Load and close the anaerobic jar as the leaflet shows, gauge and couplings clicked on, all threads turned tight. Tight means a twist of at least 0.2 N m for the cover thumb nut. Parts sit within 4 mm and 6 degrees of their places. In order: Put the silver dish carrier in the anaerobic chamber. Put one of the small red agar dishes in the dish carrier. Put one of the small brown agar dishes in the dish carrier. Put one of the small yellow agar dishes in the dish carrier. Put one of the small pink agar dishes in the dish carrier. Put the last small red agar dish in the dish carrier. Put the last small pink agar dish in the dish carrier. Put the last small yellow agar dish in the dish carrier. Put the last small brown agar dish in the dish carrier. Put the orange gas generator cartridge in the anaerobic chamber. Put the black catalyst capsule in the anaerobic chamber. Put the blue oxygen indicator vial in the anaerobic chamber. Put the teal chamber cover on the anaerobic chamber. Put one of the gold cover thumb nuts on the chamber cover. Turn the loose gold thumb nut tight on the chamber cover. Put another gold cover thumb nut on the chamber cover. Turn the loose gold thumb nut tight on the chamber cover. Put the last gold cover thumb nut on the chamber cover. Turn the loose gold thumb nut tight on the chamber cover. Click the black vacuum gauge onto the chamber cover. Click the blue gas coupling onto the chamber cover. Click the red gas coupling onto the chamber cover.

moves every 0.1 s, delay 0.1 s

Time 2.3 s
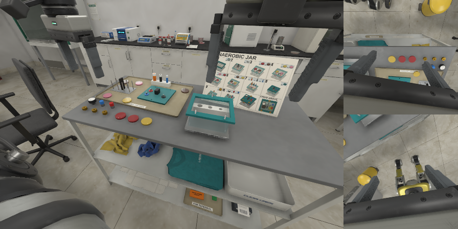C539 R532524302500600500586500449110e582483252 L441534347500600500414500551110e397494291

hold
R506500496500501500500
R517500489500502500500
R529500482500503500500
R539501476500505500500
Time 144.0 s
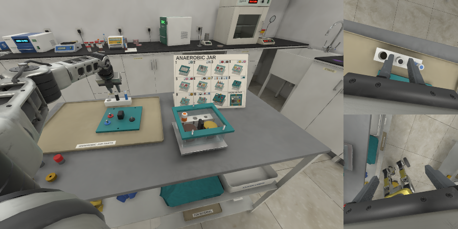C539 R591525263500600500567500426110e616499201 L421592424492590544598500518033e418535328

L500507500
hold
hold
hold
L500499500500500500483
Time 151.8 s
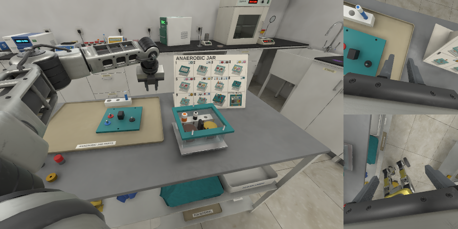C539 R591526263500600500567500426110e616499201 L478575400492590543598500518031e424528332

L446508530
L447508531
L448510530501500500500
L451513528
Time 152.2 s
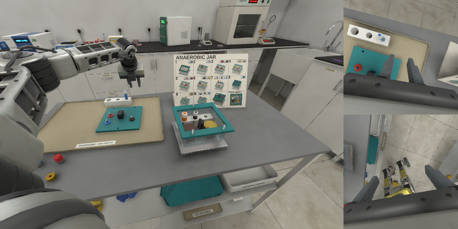C539 R592525263500600500567500426110e616498201 L455577414492590542598500518031e420528330

L462513522
L476512515
L488507507
hold
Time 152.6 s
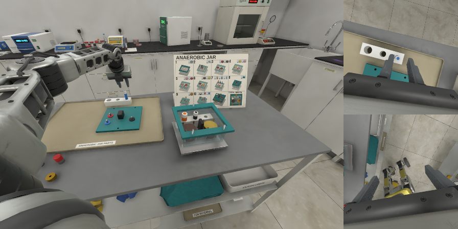C539 R591525263500600500567500426110e616498201 L436583425492590543598500518031e423532331

hold
hold
L502513500
L503525499
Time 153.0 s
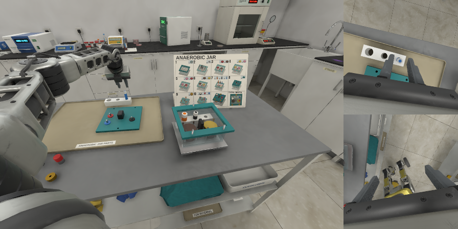C539 R591525263500600500567500426110e616498201 L434584426492590543598500518031e423532331

L502527500
L501520500
L500511500
hold
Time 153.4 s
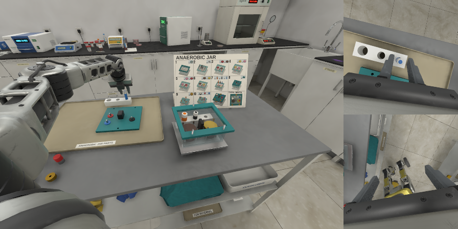C539 R591525263500600500567500426110e616498201 L435594426492590543598500518031e424536332

hold
hold
L500499500500500500480
hold
hold
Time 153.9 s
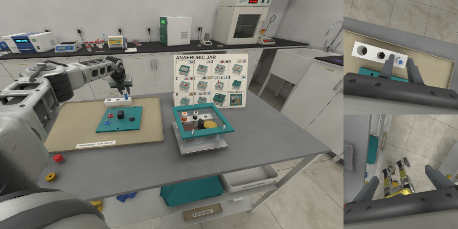C539 R591525263500600500567500426110e616498201 L435594426492590543598500518017e424536332

hold
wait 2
L500488499500500500496
L500476499
L502469499
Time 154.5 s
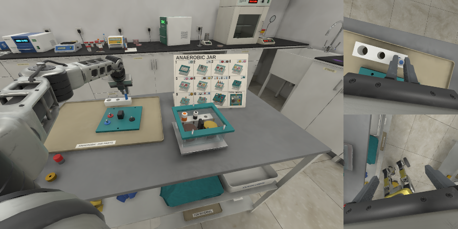C539 R591525263500600500567500426110e616498201 L435593425492590543598500518014e424535331

L506467498
L520470491
L534474484
L545477478
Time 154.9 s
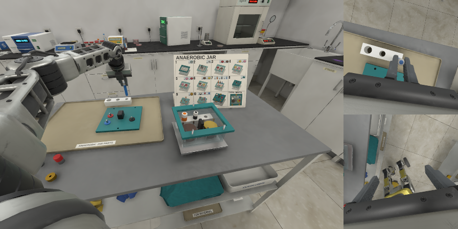C539 R591525263500600500567500426110e616498201 L439579424492590543598500518014e422530331

L551479475e502489501
L554481474e508489504
L555483474e512490505
L555485474e517492507
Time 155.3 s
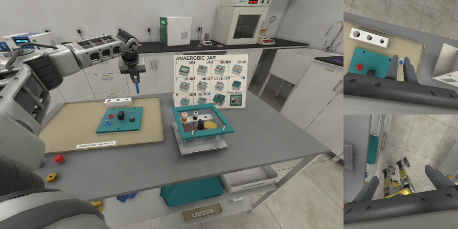C539 R591526263500600500567500426110e616499201 L457571414492590544598500518014e422527330

L556486474e522490508
L556487473
L556488473
L555490473
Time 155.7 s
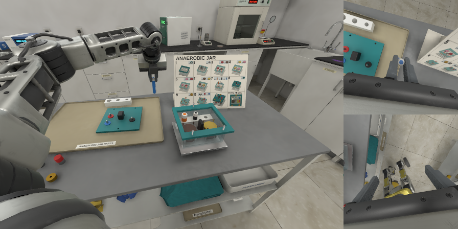C539 R592526263500600500567500426110e616499201 L484564401492590543598500518014e431523334

L556491473
L557493473
L556495473
L556498473
